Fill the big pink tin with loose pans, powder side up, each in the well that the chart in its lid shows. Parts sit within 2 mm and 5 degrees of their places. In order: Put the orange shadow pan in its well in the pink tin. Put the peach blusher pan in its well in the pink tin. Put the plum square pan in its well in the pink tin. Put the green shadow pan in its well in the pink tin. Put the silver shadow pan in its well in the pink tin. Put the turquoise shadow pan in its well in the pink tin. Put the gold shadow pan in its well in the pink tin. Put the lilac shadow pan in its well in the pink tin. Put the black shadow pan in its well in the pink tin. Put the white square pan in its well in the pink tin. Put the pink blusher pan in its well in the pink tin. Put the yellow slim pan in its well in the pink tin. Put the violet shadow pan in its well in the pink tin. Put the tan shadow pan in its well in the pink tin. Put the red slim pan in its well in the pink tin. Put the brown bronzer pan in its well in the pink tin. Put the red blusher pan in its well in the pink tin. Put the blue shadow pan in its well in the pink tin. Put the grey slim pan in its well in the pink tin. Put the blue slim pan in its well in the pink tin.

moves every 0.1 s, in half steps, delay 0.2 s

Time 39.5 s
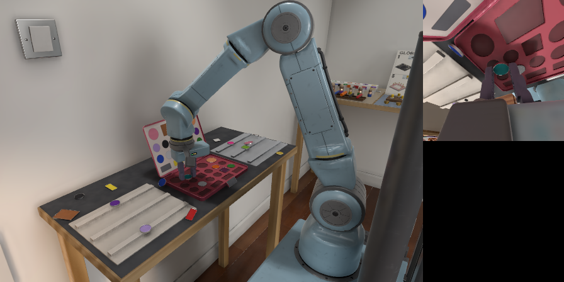C522 R484605430500600500588500548025e546505406

R547496565500534500500
R542500557500530500500
R528512539500518500500
R516522520500510500500
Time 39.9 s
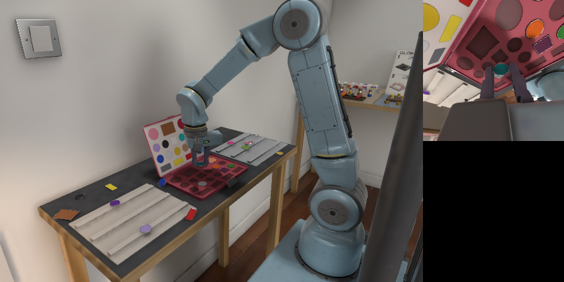C522 R494602443500600500596500527025e551504408

R504518505
hold
hold
R500512500
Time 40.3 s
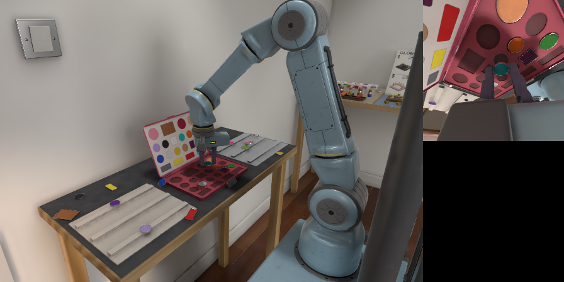C522 R497605447500600500598500520025e550505410

R503522499497500501500
R503524499
R501520498499500502500
R498516499
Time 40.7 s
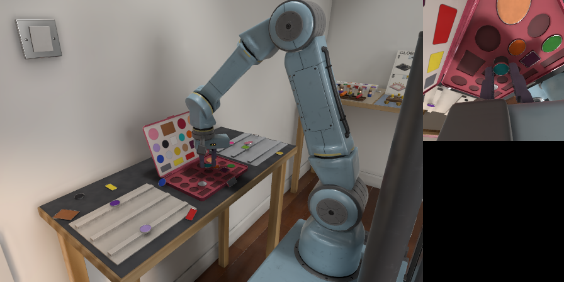C522 R497608447500600499598501520025e548505411

R500510500500500500503
R500504500
hold
R500498500
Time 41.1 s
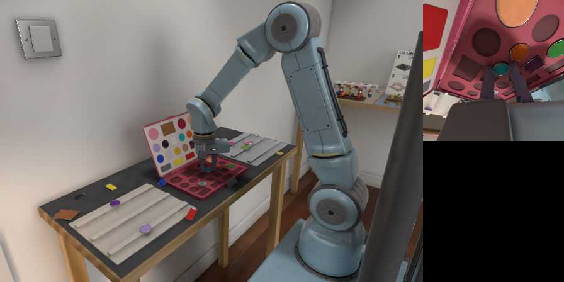C522 R497611447499600499598501520028e547506412

R500496500
hold
hold
hold
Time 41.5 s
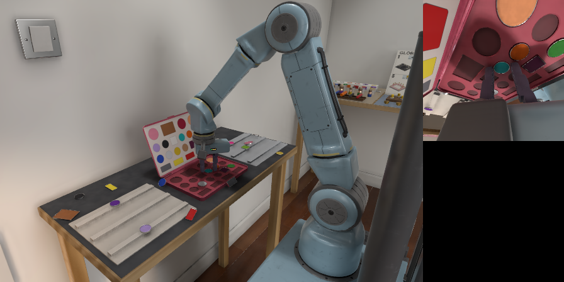C522 R497611447499600499598501520028e548506412

R502478501500500500503
R508460505
R537460521
R564474538
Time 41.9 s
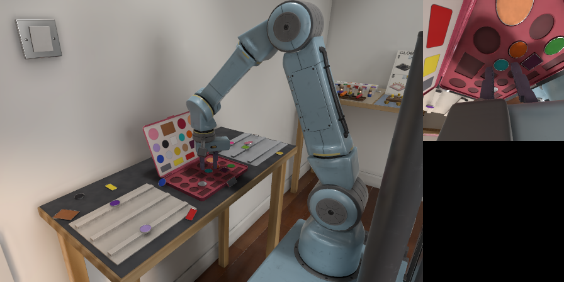C522 R498606447499600499598501520031e550505410

R583488548
R592496553
R596498553
R596498553501500498500
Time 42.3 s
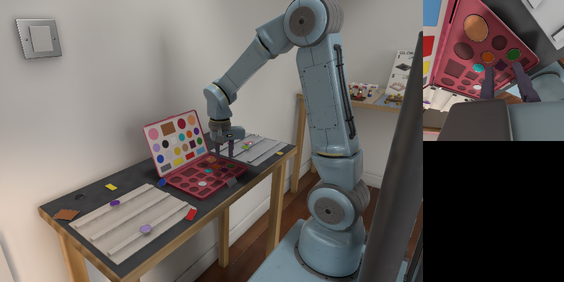C522 R515603456499600499598501520031e559502409

R595498555
R597498556503500499500
R595498555
R594498554
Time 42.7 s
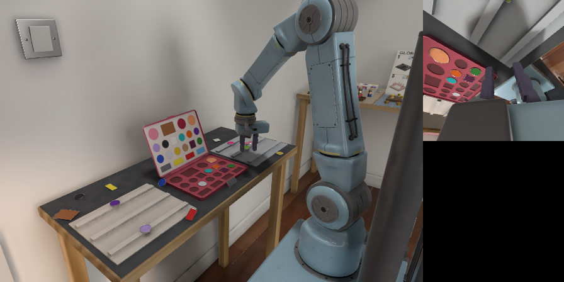C522 R535602468499600499598501520031e565502410

R589500551
R582504547
R554516531
R528526515
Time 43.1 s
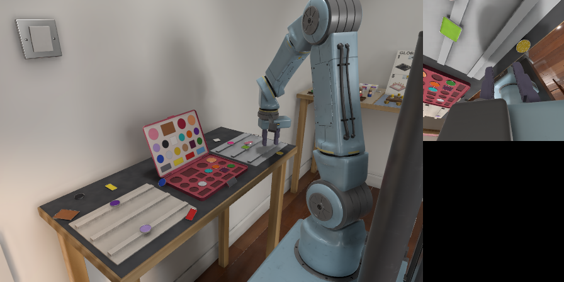C522 R555602479499600500598501520031e568502415

R512520507
R503506502
hold
hold
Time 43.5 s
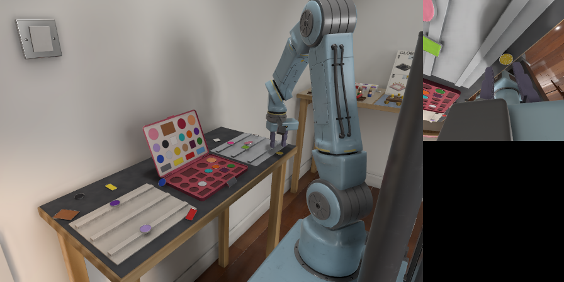C522 R559606481499600500598501520031e568503418

R501498498501490498500
R504498498501478498500
R507498497500466500500
R507496497500458500500
R508494495500450500500
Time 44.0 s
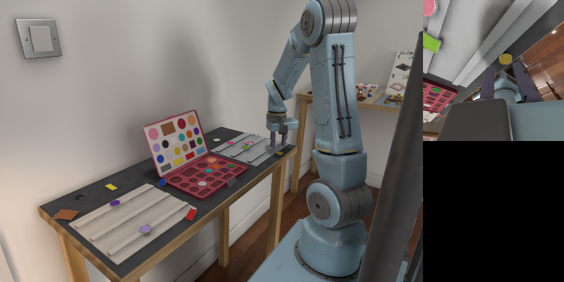C522 R559606481500600500595500531031e568503418

R510496495500448500500
R510496495500450500500
R508498495500456500500
R507508497500468500500
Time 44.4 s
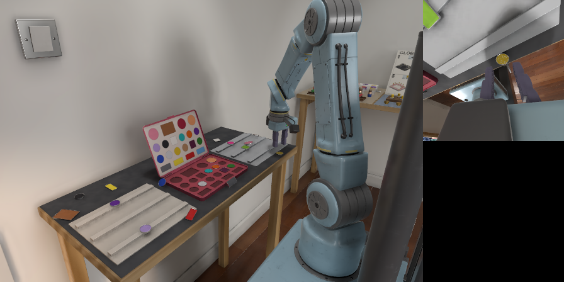C522 R561605480500600500577500564031e570502416

R504516498500480500500
R503512499500492500500
hold
hold
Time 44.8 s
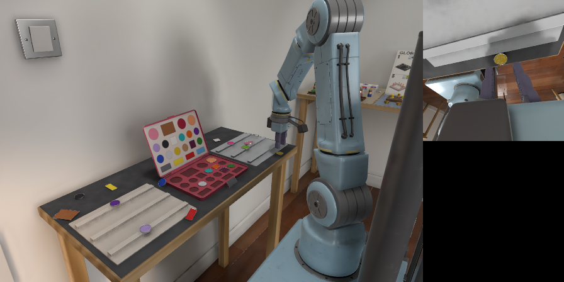C522 R562607479500600500562500578031e570503417

R500512500
R500524500
R500528500
R501522498
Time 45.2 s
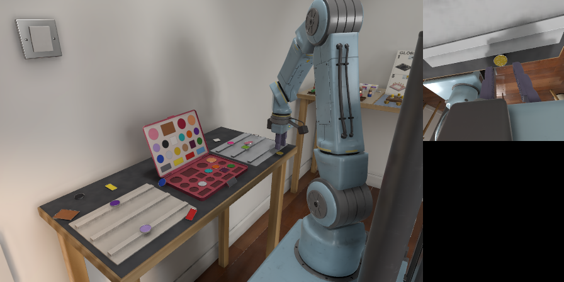C522 R562608479500600500562500578031e570503419

R500516500
R500510500
hold
R500502500
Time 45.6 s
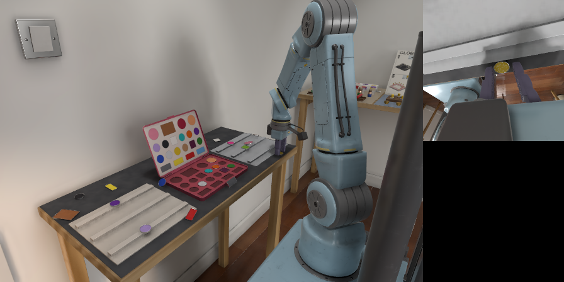C522 R562613479500600500562500578031e569504422

R500500500500498500492
hold
hold
hold
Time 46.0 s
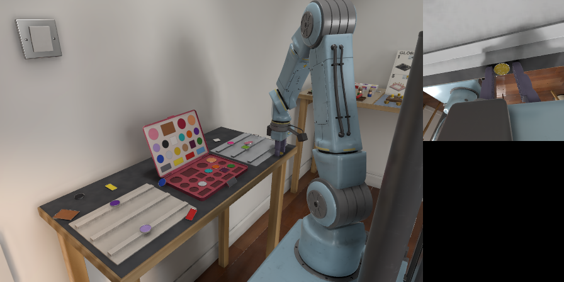C522 R563613479500600500562500579025e569504422

R500498500
R498482499500502500497
R493466496
R472460480500508500500
R448470463500516500500
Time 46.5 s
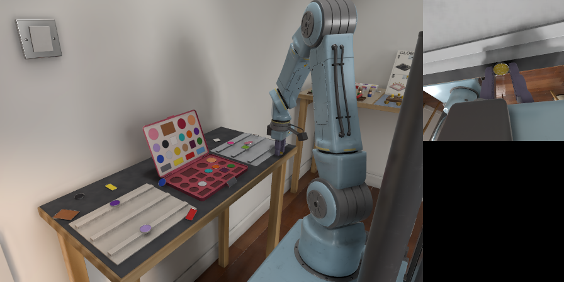C522 R562610479500600500562500578025e570503419

R429480448500524500500
R417490441500526500500
R415494440500526500500
R412494437500528500500
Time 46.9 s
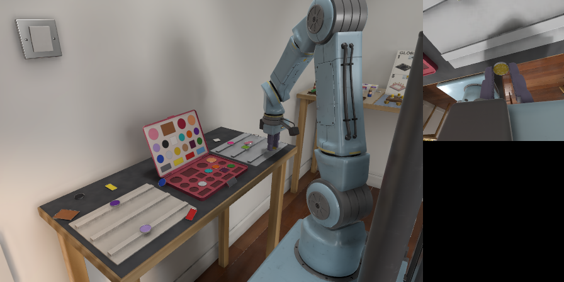C522 R550605470500600500572500569025e569501410

R412494437499528502500
R413494439499528502500
R416494438500528500500
R413494439500528500500
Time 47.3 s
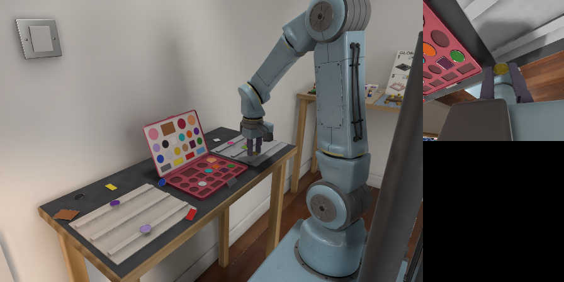C522 R531603457500600501585500553025e567500405

R413494439499528502500
R417494441497528501500
R418496442497526501500
R429500451500522500500
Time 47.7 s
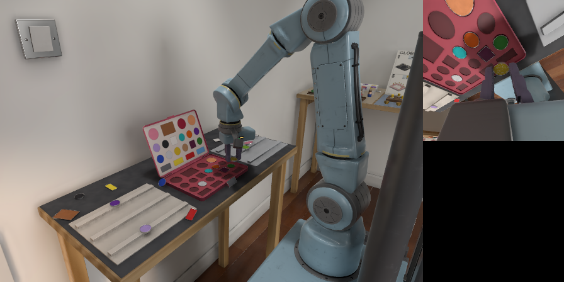C522 R513602444500600501594500534025e562501403

R451512465500516500500
R472524480500508500500
R490520494499504502500
hold
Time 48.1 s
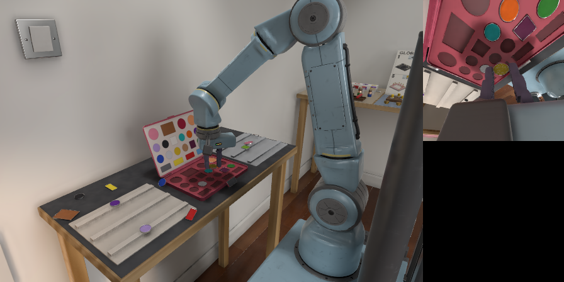C522 R499603434501600500598499521025e555502405

hold
hold
R500512500
R500524500
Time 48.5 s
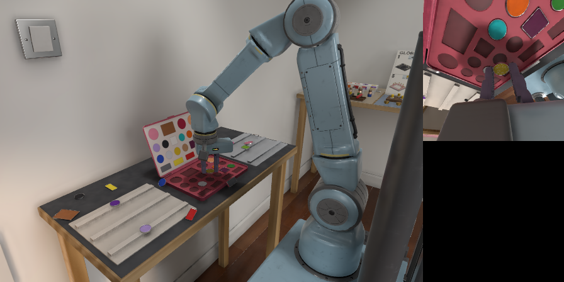C522 R499605434500600500598500520025e555502405

R500524500
R500518500
R500514500
R500512500498500499503
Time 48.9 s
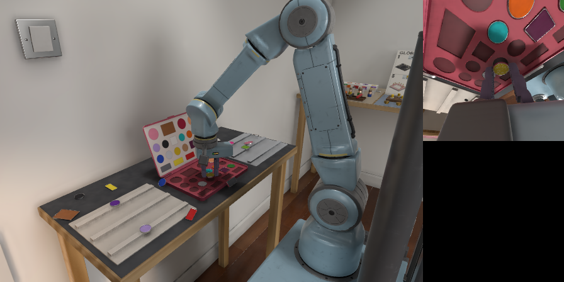C522 R499609434500600500598500520025e552503406

hold
hold
R498496499
R497494501
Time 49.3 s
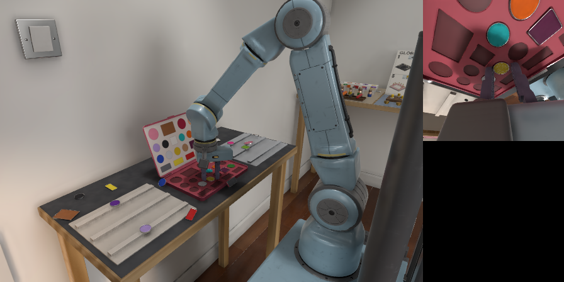C522 R499611434500600499598500520028e551504407

hold
hold
hold
R499480497502500501503
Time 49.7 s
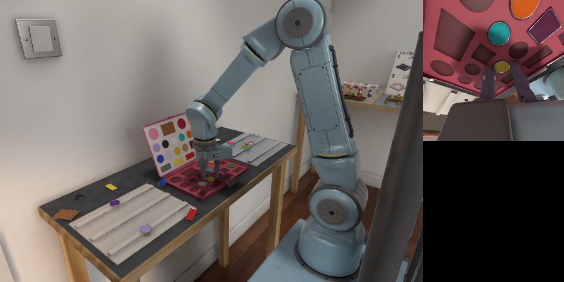C522 R498610434500600499598500520028e551504407

R494462491
R481460467501502503500
R466472441501506506500
R455482422503508507500
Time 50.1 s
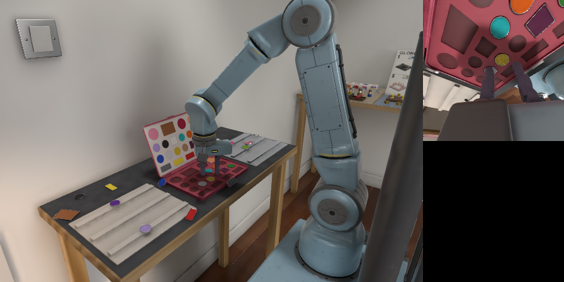C522 R496604431499600500598501519031e555502404

R448490413503508507500
R446494409502508508500
R447494408501508510500
R448496410502508508500
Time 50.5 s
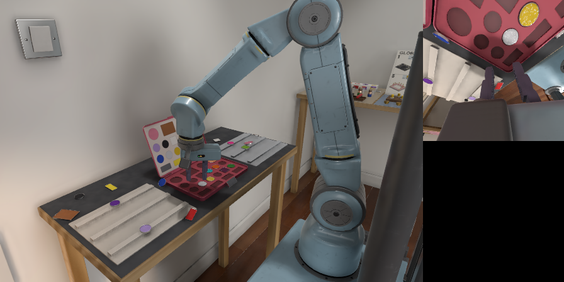C522 R486601413494600503599506513031e553502399

R448496410502508508500
R446494409501508510500
R448494410501508510500
R452498418500506507500
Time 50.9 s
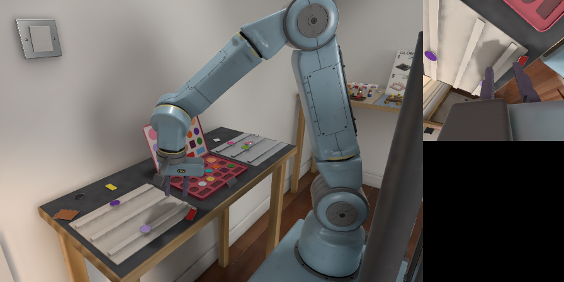C522 R474600393487599505599512507031e547504394

R456500427500506507500
R468512449501504506500
R482524472501502503500
R492520490
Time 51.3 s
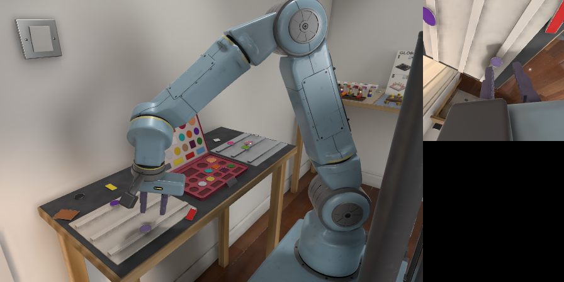C522 R465601378483598506598517503031e540506389

hold
hold
hold
hold
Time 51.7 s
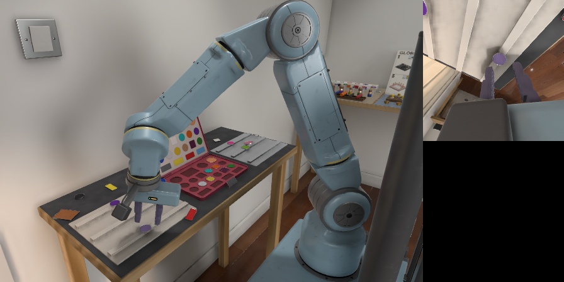C522 R463603377483598506598517503031e538507389

R496506502498500492500
R493514503495500482500
R491518504492500479500
R494516501493498481500
R496518502495498485500
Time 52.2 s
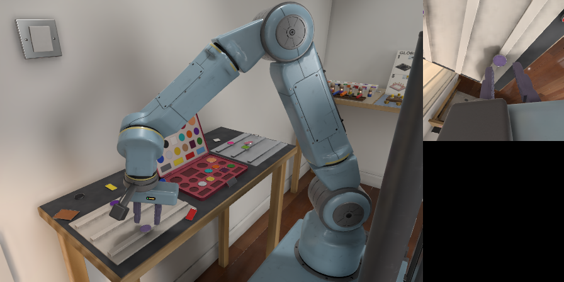C522 R463605377491599504600509502031e532509390

R497518501496500491500
R497514501
R500510500
R500506500
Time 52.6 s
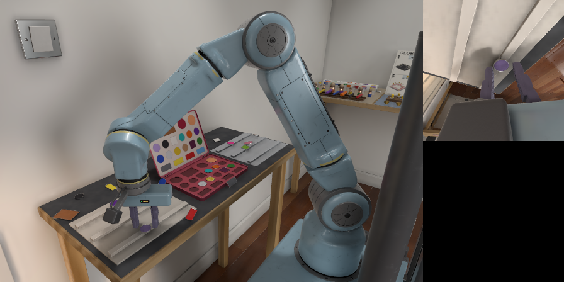C522 R462609377500600500600500503031e528512392

hold
hold
R500500500500500500493
hold
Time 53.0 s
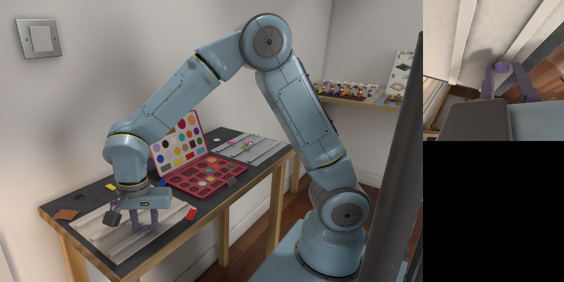C522 R462610377500600500600500503031e527512392

hold
R500500500500500500497
hold
hold
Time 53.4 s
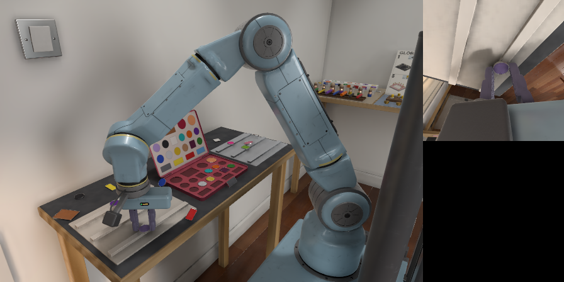C522 R462610377500600500600500503025e527512392

R501490503
R501474503
R507464516
R516466543500502500500
R526476568500504500500
